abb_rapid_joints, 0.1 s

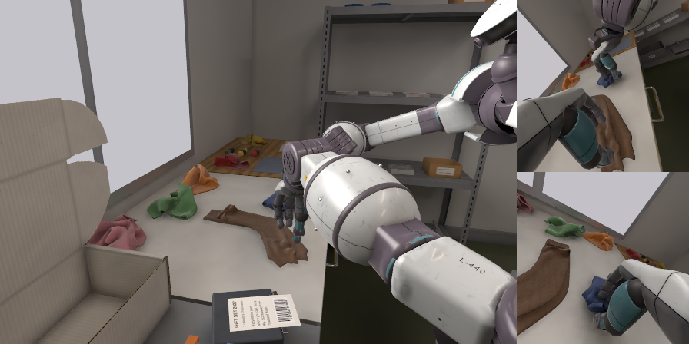R joints 91 39 -74 127 27 -115 103, 648 -115 848, 9 -5 -99, 82 -56 10, 31, tips 21 32 153, 30 84 154, 6 83 154. L joints 83 58 -54 122 77 -63 -5, 621 141 875, 1 -3 -100, -49 87 -3, 55, tips 21 -20 153, 30 -95 155, 6 -96 154. Torso joints 375. Base. Camera 538 893 1273, 21 -93 -31, -97 -23 1
T_ROB_R: MoveAbsJ [91.5,39.0,-73.9,126.7,26.5,-115.1,103.0], vmax, fine, tool0;
T_ROB_R: g_MoveTo 30.7;
T_ROB_R: Set_thumb [21.3,32.4,153.3];
T_ROB_R: Set_index [29.9,83.5,154.5];
T_ROB_R: Set_middle [5.8,83.4,154.3];
T_ROB_L: MoveAbsJ [82.5,58.0,-54.4,122.4,77.3,-62.7,-4.8], vmax, fine, tool0;
T_ROB_L: g_MoveTo 55.0;
T_ROB_L: Set_thumb [20.8,-20.2,153.4];
T_ROB_L: Set_index [30.1,-95.5,154.9];
T_ROB_L: Set_middle [6.0,-95.7,154.5];
Set_torso [375.1];
Set_base [0.0,0.0,0.0];

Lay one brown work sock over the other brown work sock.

T_ROB_R: MoveAbsJ [93.5,39.8,-73.2,127.4,29.9,-115.0,102.6], vmax, fine, tool0;
T_ROB_R: g_MoveTo 33.8;
T_ROB_R: Set_thumb [21.4,31.3,153.3];
T_ROB_R: Set_index [29.9,84.6,154.5];
T_ROB_R: Set_middle [5.8,84.9,154.3];
T_ROB_L: g_MoveTo 55.2;
T_ROB_L: Set_thumb [20.9,-20.4,153.4];
T_ROB_L: Set_index [30.1,-95.6,154.9];
T_ROB_L: Set_middle [6.0,-95.3,154.4];
Set_base [0.1,0.0,0.0];
